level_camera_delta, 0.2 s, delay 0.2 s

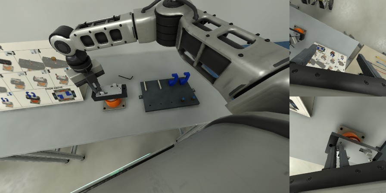R -218 339 283, 0 100 0, 73 0 68, 9. L -473 -33 36, 0 100 0, -92 0 -39, 110. Base. Head -23 54. Camera 461, 0 81 58, 100 0 0

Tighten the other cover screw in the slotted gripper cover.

R500500500500612500492 L500500500 E501499
